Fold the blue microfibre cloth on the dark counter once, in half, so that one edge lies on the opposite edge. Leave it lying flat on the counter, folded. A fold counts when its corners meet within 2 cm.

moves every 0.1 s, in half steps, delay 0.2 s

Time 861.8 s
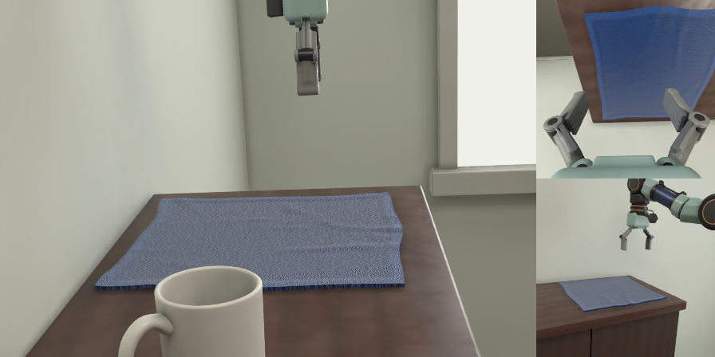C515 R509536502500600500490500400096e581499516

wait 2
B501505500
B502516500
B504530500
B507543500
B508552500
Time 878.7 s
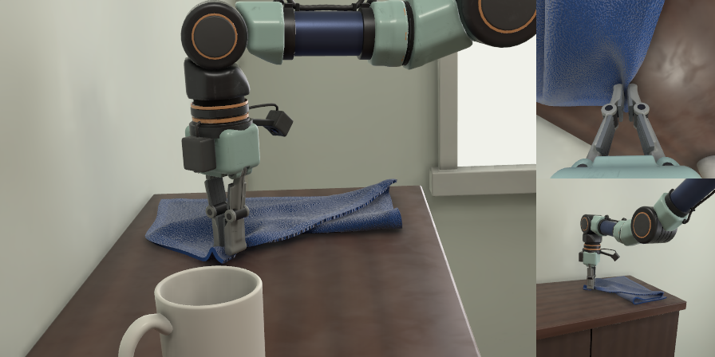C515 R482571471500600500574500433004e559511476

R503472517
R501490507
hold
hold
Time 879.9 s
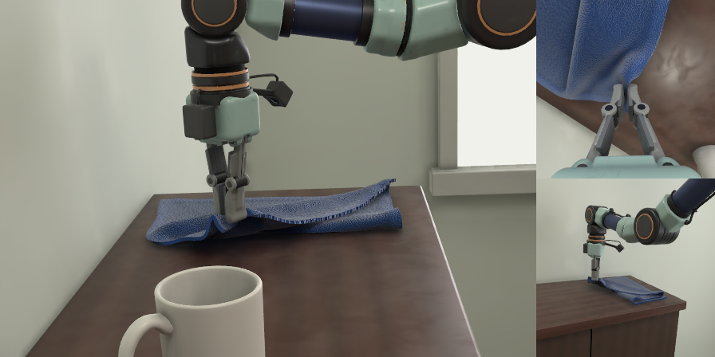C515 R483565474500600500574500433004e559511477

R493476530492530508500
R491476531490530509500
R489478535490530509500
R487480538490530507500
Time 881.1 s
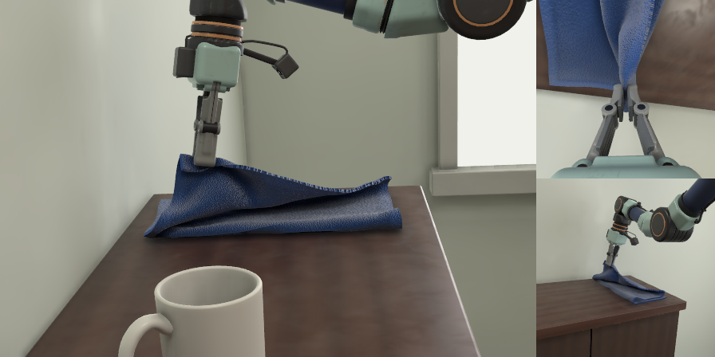C515 R473553499481597483520486403004e558508494

R485504539492516503500
hold
hold
hold
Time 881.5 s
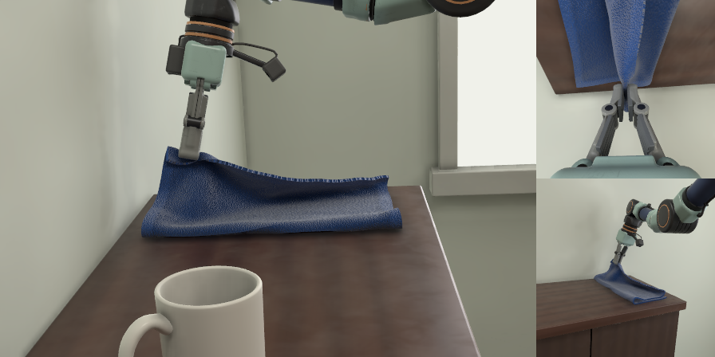C515 R469554509477595479506479402004e556504500

hold
hold
hold
R490508522494510499500
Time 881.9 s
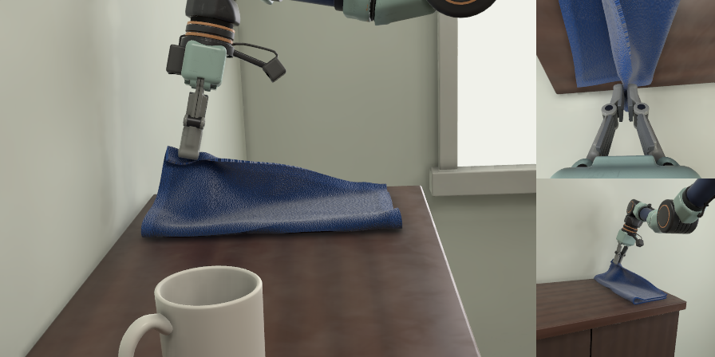C515 R469554509476595479506480402004e556504500

R482516545488518501500
R482522551489518504500
R486534542495514507500
R488542532501510512500
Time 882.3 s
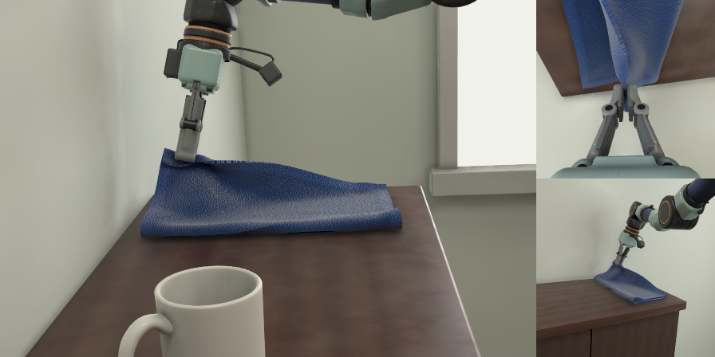C515 R467556515474594476498474403004e554498505

R492546523505506518500
R495546515505502518500
R496540514504502515517
R499524508502502510500
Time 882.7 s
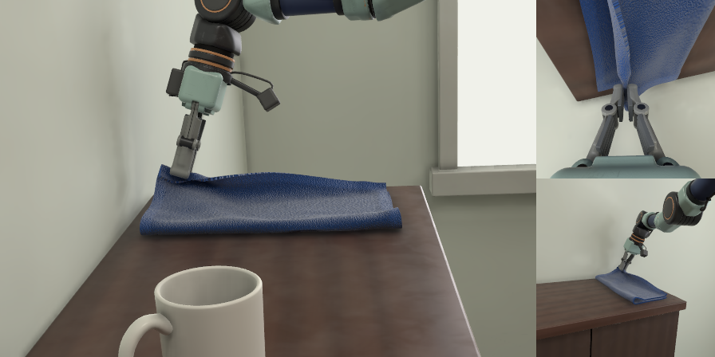C515 R465566521465591478495474403004e556501507

R501508503
hold
hold
hold
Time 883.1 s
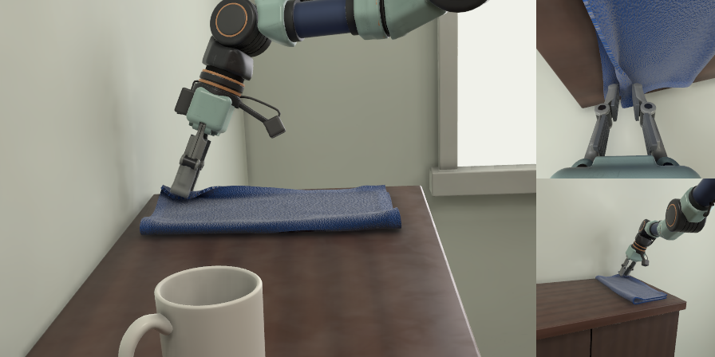C515 R465570522459589479495475403021e558503507

hold
R502486521
R505468537501500498514
R510452533505500493500
R512450512510500487524
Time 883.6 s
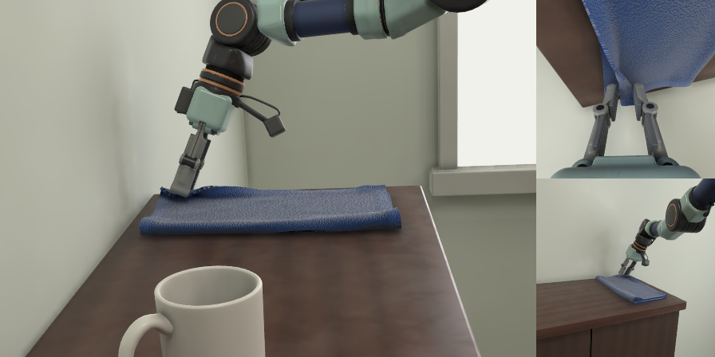C515 R465568525459589480495476403022e558502509

R513452501513502480500
R512458499515502476500
R507476499510500483500
hold
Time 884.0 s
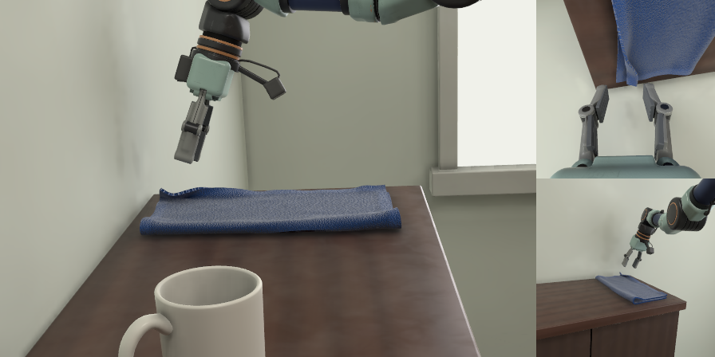C515 R467557528469594487492484402047e556500507

hold
hold
R492510473511502509460
R485522445521504516460
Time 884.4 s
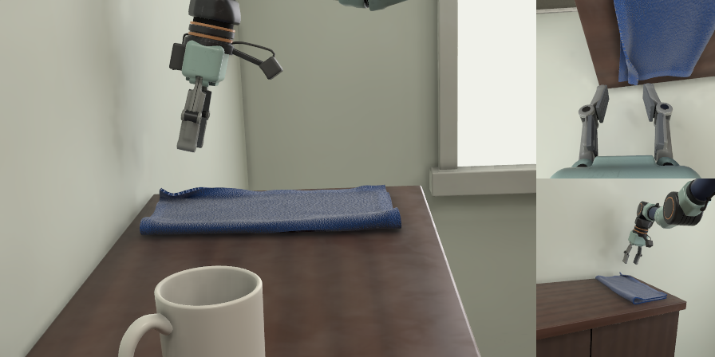C515 R468555528474596490492487401047e554498507

R485536434518504513460
R480540445513502510461
R483546460507500505500
R487548475
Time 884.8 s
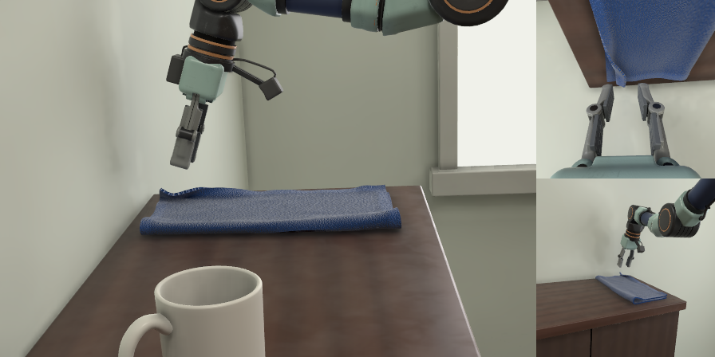C515 R465561518466594502490498401020e559508496

R491538496
R498526510
R502514521
R504506526
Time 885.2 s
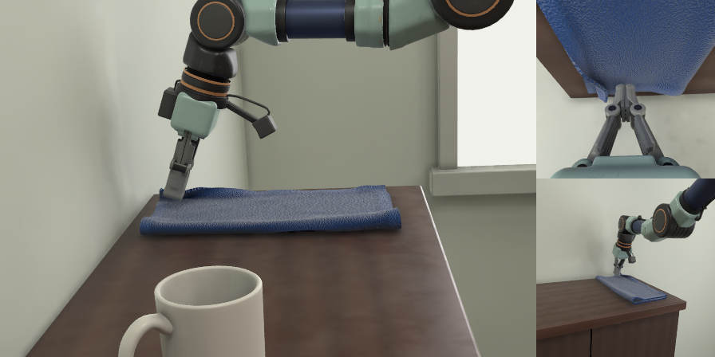C515 R462570514465594503490500401000e557506495

R504500530
R503498532
R504500530
R501500531
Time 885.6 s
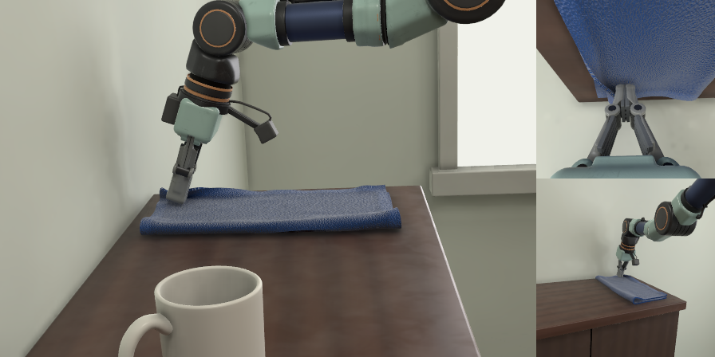C515 R463571520465594503490500401000e557505498

R503500532
R502498529
R504488526
R504476521502500501517
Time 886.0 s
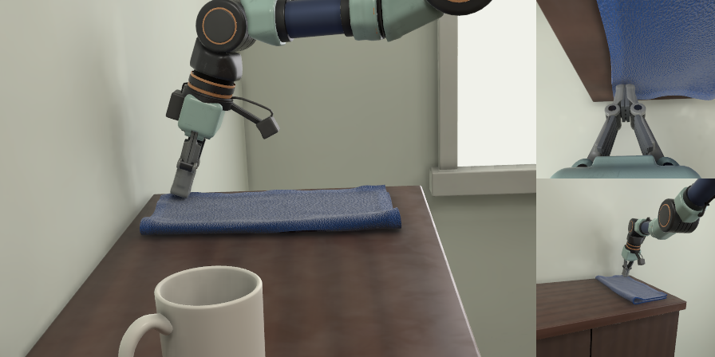C515 R464571526465594503490500400000e556503502

R509464510501500498500
R510454502500500496540
R514444493499500488538
R520444485498500484500
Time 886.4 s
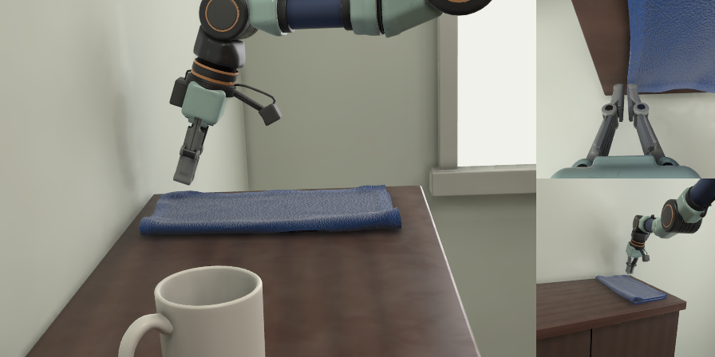C515 R465565530465594504490500400016e558505503

R514462489499500488500
hold
hold
hold
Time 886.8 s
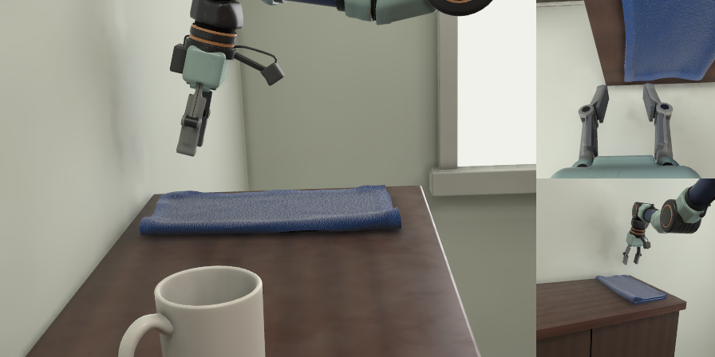C515 R468555528473596503490500400048e557503502

R526486492500500500509
R555474485500500500519
R573476482
R575476483499500502520
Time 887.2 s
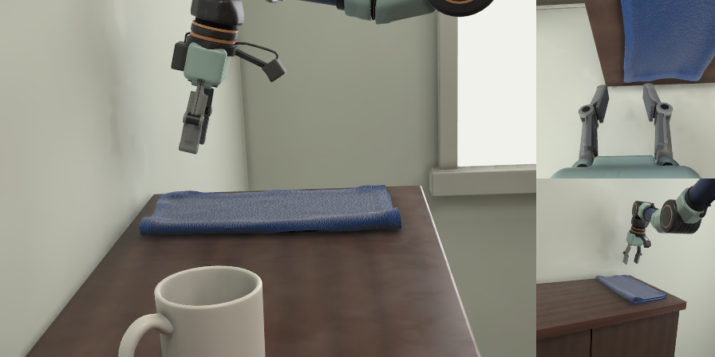C515 R472553527473596503490500400052e561510501

R578480482
R582484482500500500512
R590488481501500503500
R591496481501500503506
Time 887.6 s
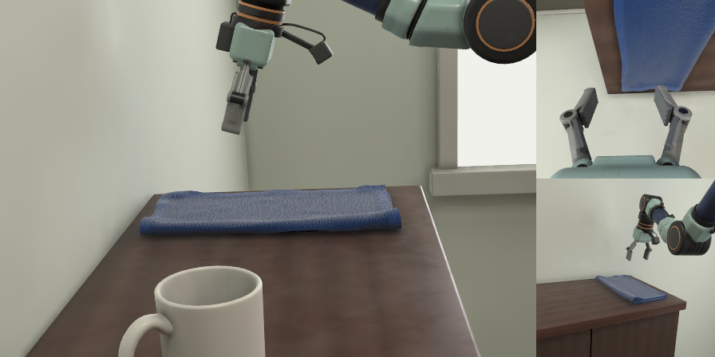C515 R488548523471596503490500400078e574523498

R593500482501500503500
R592500484501500503504
R594500485503500503500
R594500485504502506505
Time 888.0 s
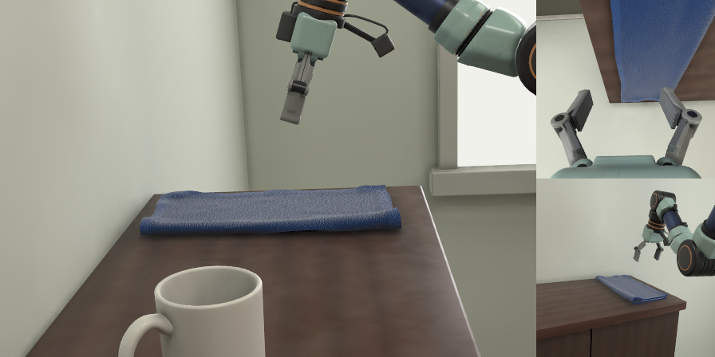C515 R509546519468595504490501401089e590533493

R597502484504502506500
R587502486504500506500
R554500491
hold
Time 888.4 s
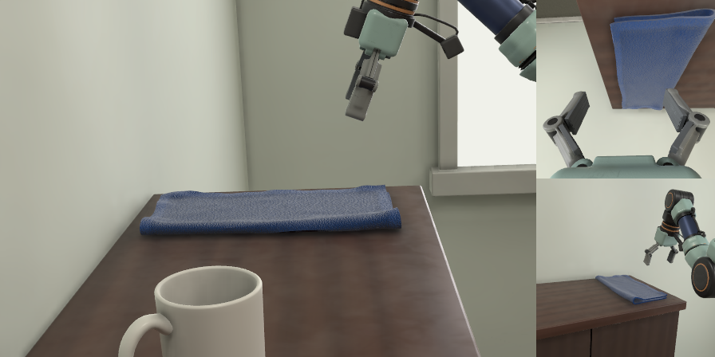C515 R529546516463593507489503401096e608540487

R500500500
hold
hold
hold
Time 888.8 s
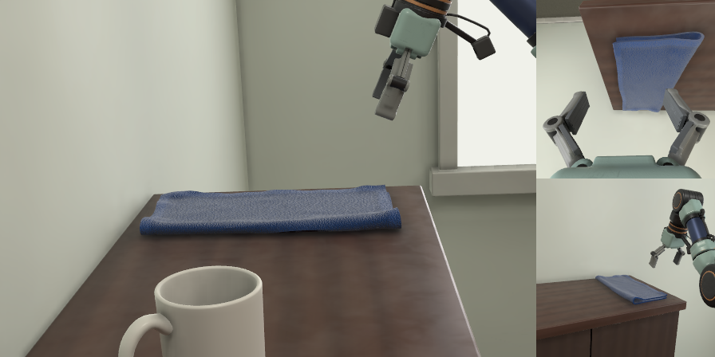C515 R533546515462592508489504401096e610540486

hold
hold
hold
hold
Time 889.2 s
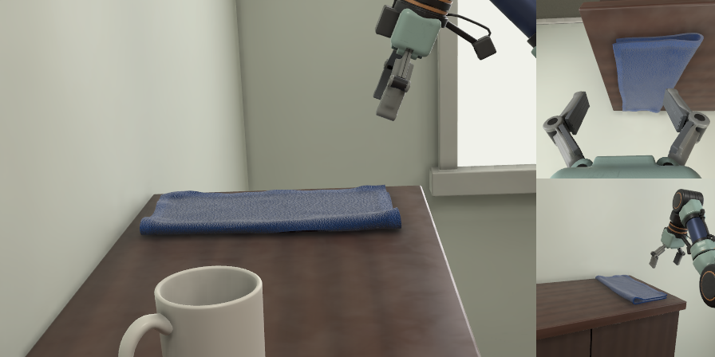C515 R533546515462592508489504401096e610540486

hold
hold
hold
hold
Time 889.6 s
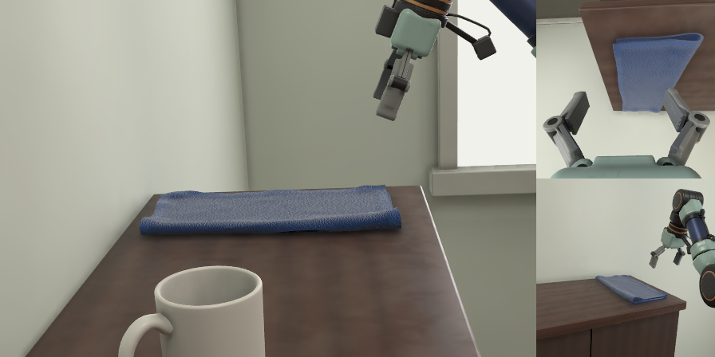C515 R533546515462592508489504401096e610540486

done
